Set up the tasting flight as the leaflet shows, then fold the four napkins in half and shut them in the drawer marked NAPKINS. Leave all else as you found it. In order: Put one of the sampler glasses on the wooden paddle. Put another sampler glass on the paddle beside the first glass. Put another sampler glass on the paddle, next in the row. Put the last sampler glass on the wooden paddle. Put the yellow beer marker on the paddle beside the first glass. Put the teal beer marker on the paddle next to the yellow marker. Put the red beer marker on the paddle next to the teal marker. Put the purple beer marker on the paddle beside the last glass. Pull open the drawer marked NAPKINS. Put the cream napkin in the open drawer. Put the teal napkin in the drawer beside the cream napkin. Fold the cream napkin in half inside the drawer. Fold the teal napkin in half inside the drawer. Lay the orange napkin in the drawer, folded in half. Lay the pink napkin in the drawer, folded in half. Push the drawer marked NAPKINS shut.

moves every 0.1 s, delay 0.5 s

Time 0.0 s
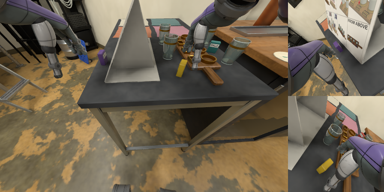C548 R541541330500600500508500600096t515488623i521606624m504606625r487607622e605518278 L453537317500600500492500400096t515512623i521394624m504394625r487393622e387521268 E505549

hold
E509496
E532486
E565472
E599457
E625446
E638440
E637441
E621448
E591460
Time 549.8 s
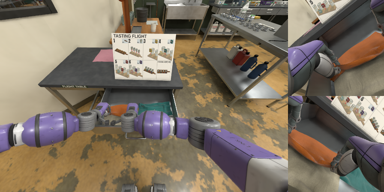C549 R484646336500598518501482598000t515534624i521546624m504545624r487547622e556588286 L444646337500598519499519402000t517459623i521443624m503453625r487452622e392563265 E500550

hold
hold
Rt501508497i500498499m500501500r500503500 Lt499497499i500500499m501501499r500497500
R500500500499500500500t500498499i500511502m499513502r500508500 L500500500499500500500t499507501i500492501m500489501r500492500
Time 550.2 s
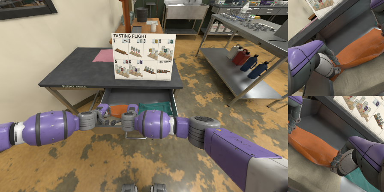C549 R484648335500599514502486599000t515534624i521546624m504545624r487547622e556588285 L444648335500599514499514401000t517459623i521443624m503453625r487452622e393563265 E500550

Rt500487501i500523503m500526502r499524501 Lt498519501i500484501m500477500r499476501
Rt500483501i500527502m500528501r500525501 L500499499499500500500t498524501i500482501m500471501r499473501
R500500499499500500500i500518499r501517500 Lt499518501m501481500r501481500
Ri500513498r501510499 L500500500499500500500r501491499
R500500499499500500500 L500500500
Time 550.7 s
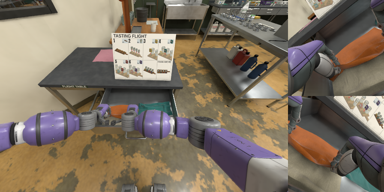C549 R484648335500599514502486599000t515534624i521546624m504546624r487548622e556588285 L444648335500599514499514401000t517459623i521443624m504452625r487451622e393563265 E500550

L500500499499500500500
R500499500499500500500
L500500499499500500500
R500498500 L500498500
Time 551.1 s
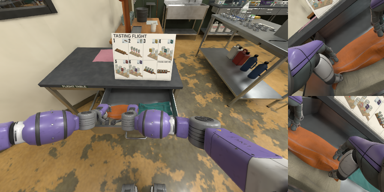C549 R484648334500599512501488599039t515518625i521571626m504575626r487573622e556588286 L444648335500599513499513401042t515481624i521424625m504424626r487425622e393562265 E500550

R500497499 L500496500
R500494500 L500494500
R500493500499500500500 L500493500
R500492500 L500492501
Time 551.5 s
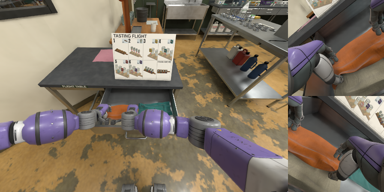C549 R484647334500599511501489599044t515517625i521576625m504576626r487577622e556588286 L444648335500599511499511401044t515483625i521424625m504424626r487423622e393562266 E500550

R500492501 L500492501
R500490502501500500500 L500490502
R500489504 L500489504
R500487505501500500500 L500487505501500500500
